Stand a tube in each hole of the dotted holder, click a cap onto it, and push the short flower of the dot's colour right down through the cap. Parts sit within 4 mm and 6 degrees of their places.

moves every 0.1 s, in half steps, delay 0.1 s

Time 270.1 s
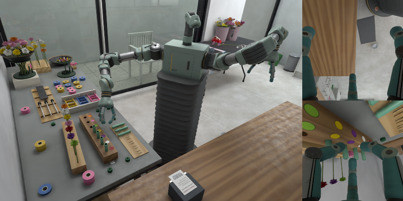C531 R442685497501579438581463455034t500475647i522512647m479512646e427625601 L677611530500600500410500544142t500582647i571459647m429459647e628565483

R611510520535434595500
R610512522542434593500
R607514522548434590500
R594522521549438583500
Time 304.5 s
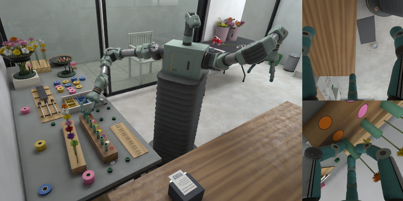C531 R400690527463561430475421444022t500475647i515506646m486505646e429624632 L677611530500600500410500544142t500582647i571459647m429459647e628565483

R503492503i499500500m501500500
R505474510t500498500i501501500m499501500
R509456519501500499500t500497500i502502500m498502500
R511456532511500494500t500495500i503502500m497502500
R516476547524500489500t500492500i510507500m490507500
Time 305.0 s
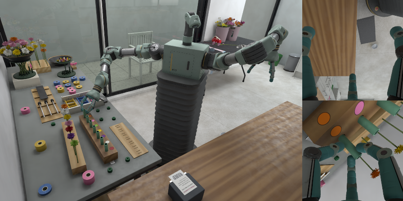C531 R401686529463562430475421444026t500473647i517507646m484506647e429622634 L677611530500600500410500544142t500582647i571459647m429459647e628565483

R516502563539502481500t500496500i509507500m490508500
R518522576553502475500t500501500
R522536588565502467500t500503500i503503500
R527544604576500461500m499502500
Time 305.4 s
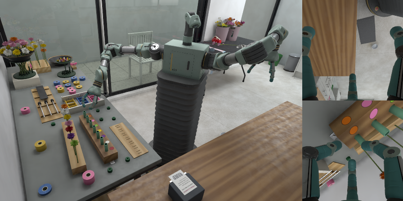C531 R404687540471580447466440428043t500469647i525514646m474513647e429616637 L677611530500600500410500544142t500582647i571459647m429459647e628565483

R530548609579500458500
R529544599573500461500
R522538577558502469500
R513534548537502480500
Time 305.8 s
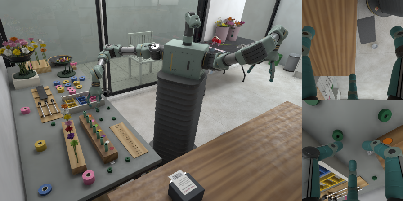C531 R409696559493599487457485411044t500470647i526514647m474515647e428617633 L677611530500600500410500544142t500582647i571459647m429459647e628565483

R505530524521502489500
R503520508508500497500
hold
hold
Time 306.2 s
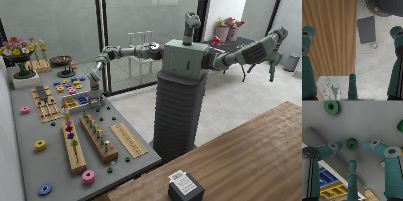C531 R411701563500600500456500410044t500470647i526514647m474515647e428619628 L677611530500600500410500544142t500582647i571459647m429459647e628565483

hold
hold
hold
R501514501t500504500i497499500m503498500
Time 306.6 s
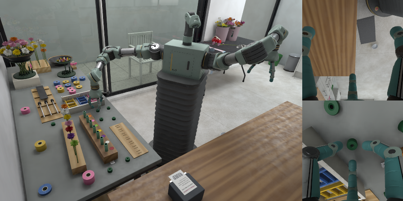C531 R411701563500600500456500410044t500470647i526514647m474515647e428619628 L677611530500600500410500544142t500582647i571459647m429459647e628565483

R503532503t500504499i495498499m505497499
R503542503t500512496i485492494m515492494
R502536504t500503499i497498499m503498499
Rt500510497i489493495m512493495
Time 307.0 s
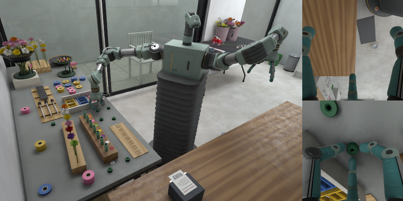C531 R411706563500600500456500410025t500478645i517510644m483510644e428621627 L677611530500600500410500544142t500582647i571459647m429459647e628565483

Rt500496502i506503503m494503503
R501498501t500495502
Rt500494502i507504503m492505503
Rt500497501m496502501
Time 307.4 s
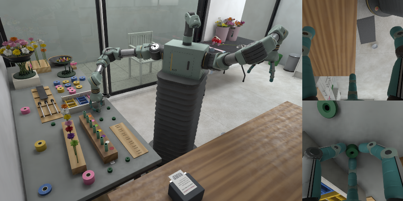C531 R411708564500600500456500410032t500476646i520512646m480511646e428622627 L677611530500600500410500544142t500582647i571459647m429459647e628565483

Rt500503501i497499501m503499501
Rt500505500i496498500m504498500
Rt500505500m504498500
Rt500506500i495497500m505497500
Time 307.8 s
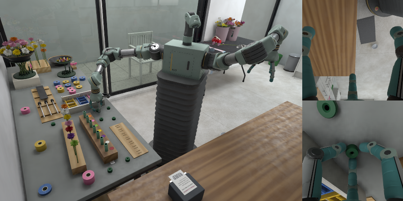C531 R411708564500600500456500410029t500478647i519511647m480511647e428622627 L677611530500600500410500544142t500582647i571459647m429459647e628565483

Rt500505500m505497500
Rt500505500i496497500m505497500
R501494501t500505498i494496497m506496497
R500478500t500514492i482489489m518490489
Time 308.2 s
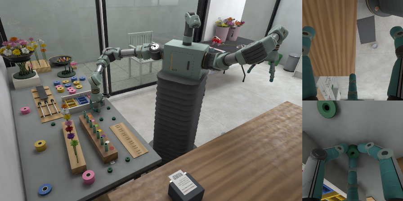C531 R411708564500600500456500410022t500482648i517510648m483510648e428622627 L677611530500600500410500544142t500582647i571459647m429459647e628565483

R500460494500498500500t500523486i472484479m528484479
R495444476500490500500t500525485i470483477m530483477
R491440454500482500500t500524486i471483478m529483478
R481432423500470500500i471483479e493498431
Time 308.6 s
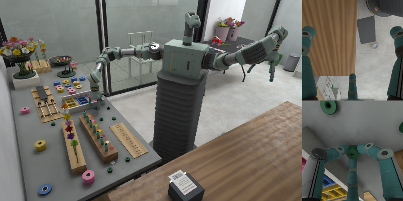C531 R410702562500600500458500409019t500483646i515509646m485509646e428621627 L677611530500600500410500544142t500582647i571459647m429459647e628565483

R474424401500462500500e493496407
R471416387500456500500
R471414384501454501500
R474416389501456501500
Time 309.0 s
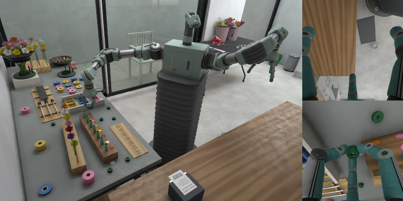C531 R405689545500600500480500402019t500483646i515509646m485509646e426620614 L677611530500600500410500544142t500582647i571459647m429459647e628565483

R476420399501460501500
R479436422500468500500
R486454444499478501500
R493474472499488501500
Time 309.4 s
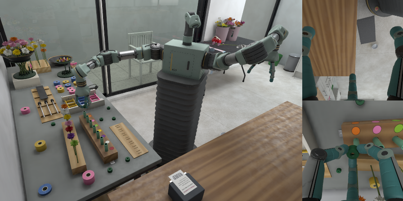C531 R400677528501600500503500400019t500483646i515509646m485509646e427617594 L677611530500600500410500544142t500582647i571459647m429459647e628565483

hold
R500494500
hold
hold
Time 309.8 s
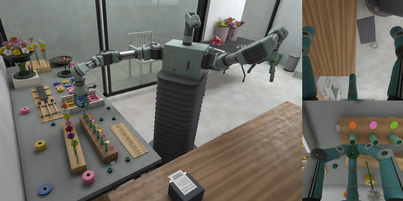C531 R399675525500600500506500400019t500483646i515509646m485509646e428616590 L677611530500600500410500544142t500582647i571459647m429459647e629565483

R501522501502500504500
R503544500505500507500
R503552500505500507500
R501538501
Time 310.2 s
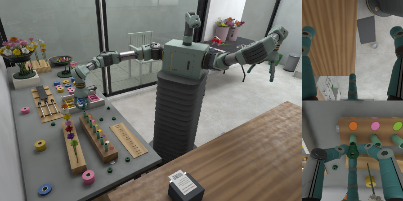C531 R399679525498600502506502400019t500483646i515509646m485509646e428618590 L677611530500600500410500544142t500582647i571459647m429459647e628565483

R500520503
R502512504
R503510503
R503512503
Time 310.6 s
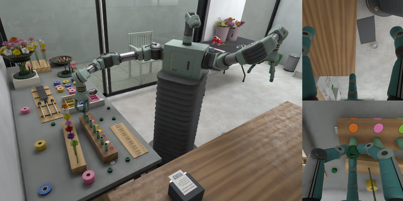C531 R399684525497600502506502400019t500483646i515509646m485509646e429620589 L677611530500600500410500544142t500582647i571459647m429459647e628565483

R501508501
hold
hold
hold
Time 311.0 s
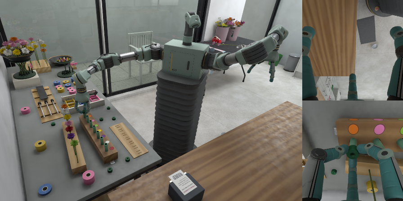C531 R399686525497600502506502400019t500483646i515509646m485509646e429621589 L677611530500600500410500544142t500582647i571459647m429459647e629565483

R501510501t500527483i468481474m533481473
R501522501t500530480i465479470m536480469
R501532501m536479468
R502536504i465479469
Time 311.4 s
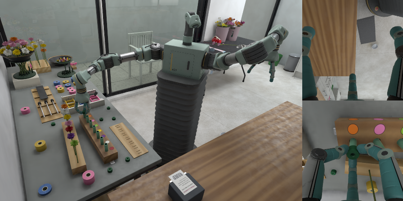C531 R399687525496600502506502400018t500484645i515509645m485509646e429622589 L677611530500600500410500544142t500582647i571459647m429459647e628565483

R502536504i464479469
hold
hold
hold
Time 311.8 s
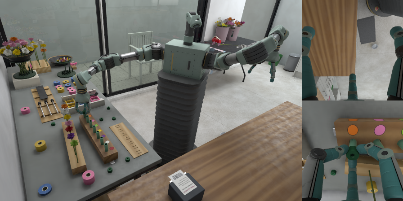C531 R399687525496600501506501400018t500483645i515508645m485508645e430623588 L678611530500600500410500544142t500582647i571459647m429459647e628565483

hold
R502518504t500524487i471484480m529484480
R502506504t500508496i489494495m511494495
R500498503t500499500i500500501m500500501
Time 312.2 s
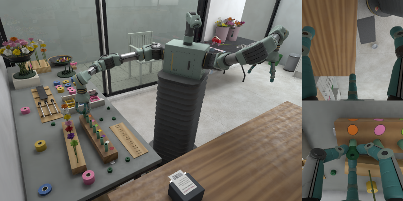C531 R399687525496600502506502400018t500483645i515509645m485508645e430623588 L678611530500600500410500544142t500582647i571459647m429459647e628565483

R500490503t500498500i501500500m499501500
R502468504t500497500i502501500m498501500
R505448510t500497499i503502499m497502499
R514442526500506500500t500491500i508505500m492505500
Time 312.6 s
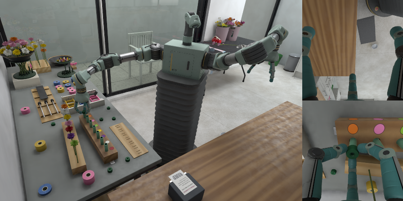C531 R399685525497600502506503400025t500479646i517510646m482510646e429622588 L677611530500600500410500544142t500582647i571459647m429459647e628565483

R529458551499512499500i508505501
R549494586499520499500t500494501m494504501
R566526612497524497500t500497501
R575550631497526497500
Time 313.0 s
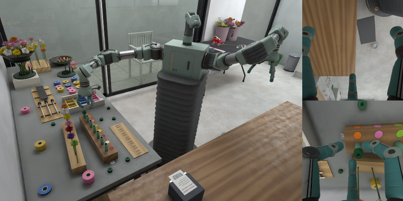C531 R405679534497600502498502400042t500471646i525514646m475514646e427618598 L677611530500600500410500544142t500582647i571459647m429459647e629565483

R580560635498526496500
R580562635498526496500
R577562630498524496500
R569556617498522496500
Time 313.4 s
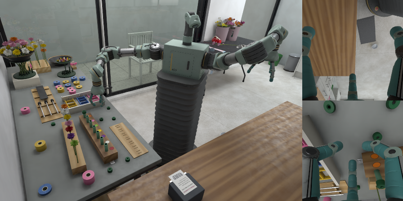C531 R419690556498600501483500402043t500470646i526515646m475514646e426618622 L677611530500600500410500544142t500582647i571459647m429459647e628565483

R558548599500518497500
R541542568500512497500
R523536537499508499500
R509524514
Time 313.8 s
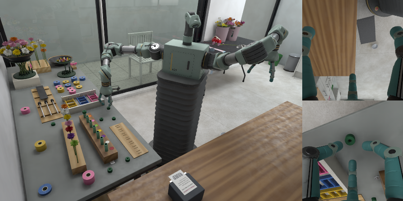C531 R428699572500600500473500404043t500470646i526515646m475514646e429615637 L677611530500600500410500544142t500582647i571459647m429459647e628565483

hold
hold
hold
hold
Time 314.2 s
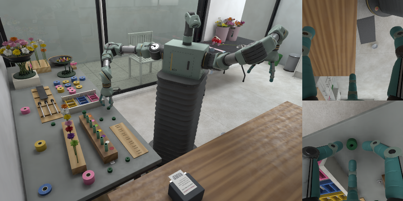C531 R429701573500600500472499404043t500470646i526515646m475514646e430615638 L677611530500600500410500544142t500582647i571459647m429459647e628565483

hold
hold
R501514501t500502500i499500500m501500500
R502530504503500500500t500506498i492496497m508496497
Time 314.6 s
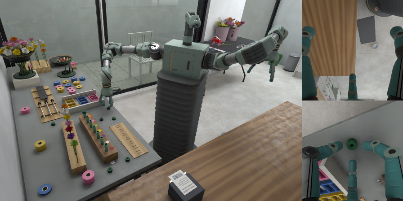C531 R429701573500600499472499404043t500470646i526515646m475515646e430615638 L677611530500600500410500544142t500582647i571459647m429459647e628565483

R503540506t500503500i498499500m502499500
R502534504t500506499i493496498m507496498
R501520501t500514495i483490493m516490493
Rt500502500i497498500m502498500
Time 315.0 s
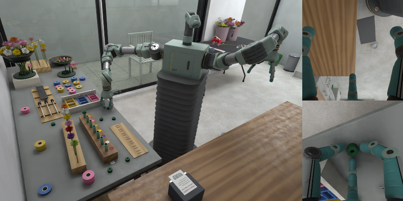C531 R429707573500600501472501404031t500476645i520512645m480512645e429617636 L677611530500600500410500544142t500582647i571459647m429459647e628565483

Rt500495502i505503503m495503503
Rt500493503i508505504m492505504
hold
R501498501t500503501i497498501m502499501
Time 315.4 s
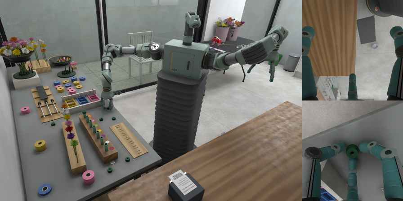C531 R429708573500600501472501404034t500474647i521512647m478512647e429618636 L677611530500600500410500544142t500582647i571459647m429459647e628565483

Rt500506500i495497500m505498500
R501496501t500506499i494497499m505497499
Rt500506499i494497499m505497499
R501498501t500506500i495497500m505497500
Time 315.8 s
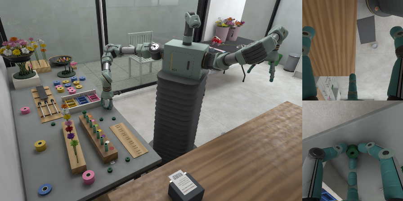C531 R429708573500600501472501404025t500480647i517510647m482510647e429618636 L677611530500600500410500544142t500582647i571459647m429459647e628565483

Rt500501500i499499500m501500500
R501496501t500508496i488492493m512493494
R501478499t500518490i477486484m523487485
R498458493500496500500t500525485i470482476m530483477
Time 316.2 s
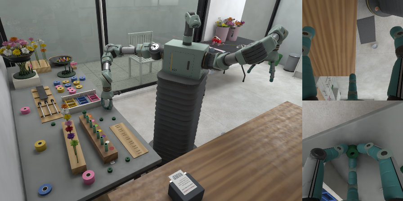C531 R429708573500600501472501404021t500482646i515509647m484509646e429618636 L677611530500600500410500544142t500582647i571459647m429459647e628565483

R491446468499492501500t500523486i471484478m529483478
R480446439500484500500m528483479
R470446402500476500500e485512421
R461440377500470500500
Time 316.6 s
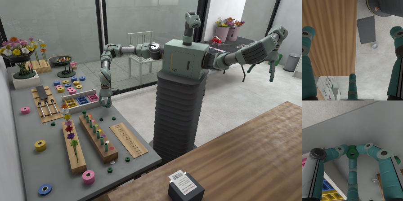C531 R427700567500600501477500403019t500483645i515508646m485509645e429617634 L677611530500600500410500544142t500582647i571459647m429459647e628565483

R456434362500466500500
R455432359500466500500
R455432359500466500500
R457432360499466501500
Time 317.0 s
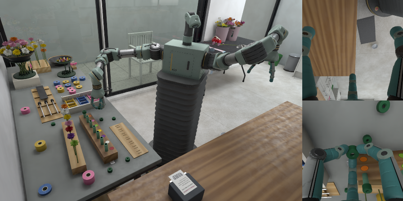C531 R418689543501600501497501400019t500483645i515509646m485509645e426619615 L677611530500600500410500544142t500582647i571459647m429459647e628565483

R457434363499466501500
R462438373499468501500
R468450395499474501500
R477462425499480501500
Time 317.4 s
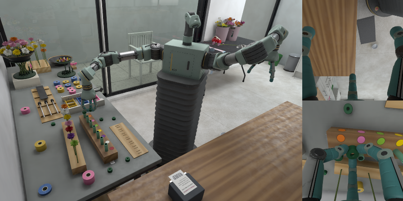C531 R410679520501600501517500401019t500483645i515509646m485509645e428618591 L677611530500600500410500544142t500582647i571459647m429459647e628565483

R487478461
R495488485
hold
hold
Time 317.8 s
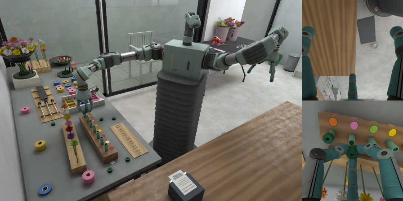C531 R408675512500600500524500403019t500483645i515509646m485509645e431617579 L677611530500600500410500544142t500582647i571459647m429459647e629565483

hold
hold
hold
R500522506496500502500
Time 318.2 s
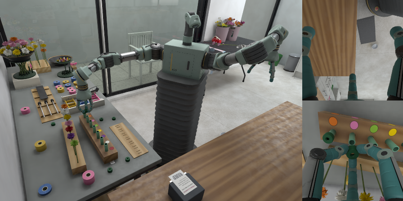C531 R408675512500600500524500403019t500483645i515509646m485509645e432617579 L677611530500600500410500544142t500582647i571459647m429459647e629565483

R500542508492500500500
R499550510492500500500
R500536506
R500520503
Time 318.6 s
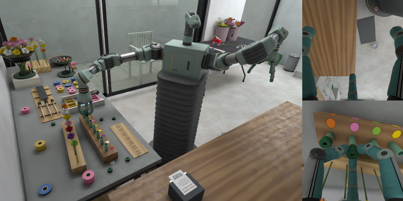C531 R408682513500600497524497403019t500483645i515509646m485509645e431620582 L677611530500600500410500544142t500582647i571459647m429459647e629565483

R501512501
R501512501
R503512500
hold
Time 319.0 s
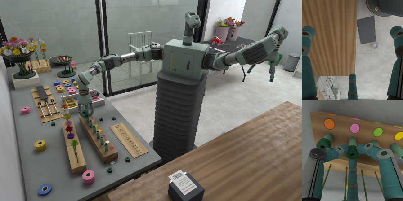C531 R408684513500600496524496403019t500483645i514508645m484509645e431622582 L677611530500600500410500544142t500582647i571459647m429459647e629565483

R502510504i472485480
hold
R499508504
hold
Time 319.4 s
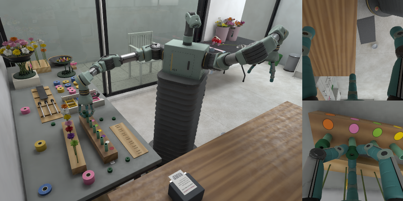C531 R408684513500600495524496403018t500483646i514508645m484508645e431622582 L677611530500600500410500544142t500582647i571459647m429459647e628565483

hold
R500492506i473485482
R500476506
R499454504
R501440501i472484480
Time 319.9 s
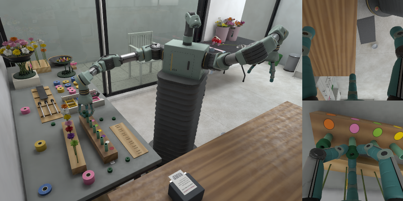C531 R408684513500600496524496403019t500483645i514509645m484508645e431622582 L677611530500600500410500544142t500582647i571459647m429459647e628565483

R503450503
hold
hold
hold
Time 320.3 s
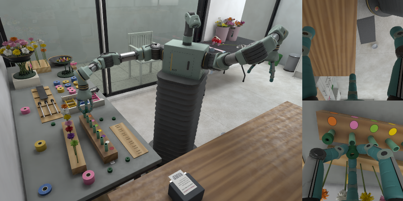C531 R408676513500600496524496403019t500483645i514509646m484509645e430618582 L677611530500600500410500544142t500582647i571459647m429459647e629565483

hold
hold
R501518501501500499500
R501536501504500498500
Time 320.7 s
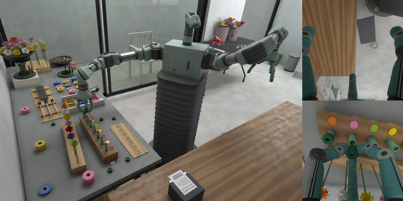C531 R408676513500600496524496403019t500483645i514509646m484509645e430618582 L677611530500600500410500544142t500582647i571459647m429459647e628565483

R501542501
R501532501
R501520501
R500514503
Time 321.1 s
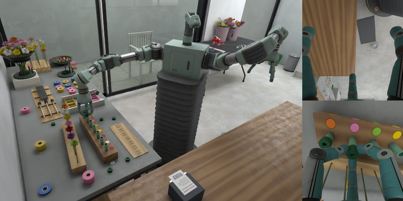C531 R408682513501600498524498403019t500483645i514509646m484509645e432621580 L677611530500600500410500544142t500582647i571459647m429459647e629565483

R500512503
R502510504
R503508503
R501502501
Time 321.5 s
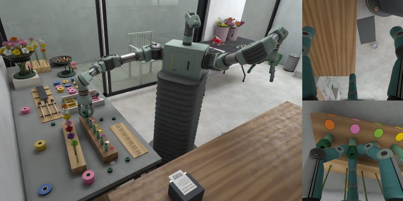C531 R407685513500600498524498403019t500483645i514509646m484509645e432622580 L677611530500600500410500544142t500582647i571459647m429459647e629565483

hold
hold
Rm529485479
R503498503t500526484i468481475m533482474
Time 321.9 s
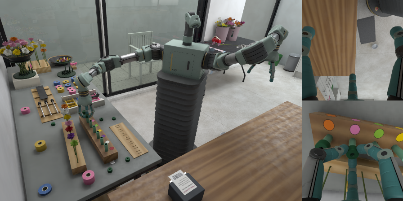C531 R407686513500600498524498403019t500483645i514509646m484509645e432623580 L677611530500600500410500544142t500582647i571459647m429459647e629565483

R503510503t500529481i465480470m535480470
R501522501m535479469
R500530503i464480469
R502534504i464480470m535479470
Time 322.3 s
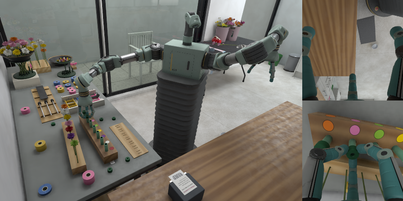C531 R408687513500600498524498403018t500483645i515508645m485509645e432623580 L677611530500600500410500544142t500582647i571459647m429459647e629565483

R502534504
hold
hold
hold
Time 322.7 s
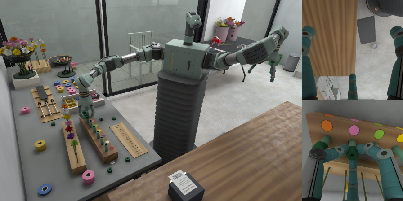C531 R408687512500600497523497403018t500483645i515508645m485509645e433624580 L678611530500600500410500544142t500582647i571459647m429459647e628565483

hold
R500518506t500522487i471484479m528483480
R500506506t500508497i489494495m511494495
R500498506t500499500i500500501m500500501
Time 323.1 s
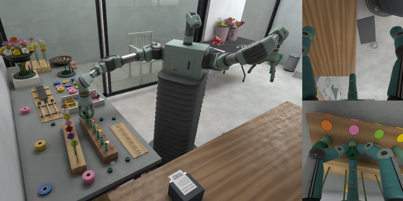C531 R408687512500600497523497403018t500483645i515508645m485509645e433624579 L678611530500600500410500544142t500582647i571459647m429459647e628565483

R500488506t500498500i501501500m499501500
R500468506t500498500i502501500m498501500
R502446507500504500500t500497499i502502499m497502499
R508438512500518500500t500491500i509506500m492504500
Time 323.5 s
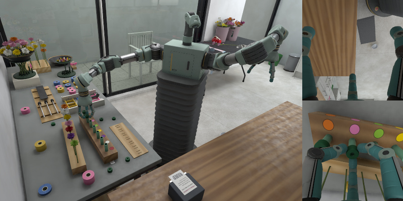C531 R407685513501600498524498403024t500480645i517509646m483511645e432623580 L677611530500600500410500544142t500582647i571459647m429459647e628565483

R517448526500538500500t500491501m492504501
R535476556501566499500e477476560
R552502585501590499500e472482593
R566534609501608499500e472490610
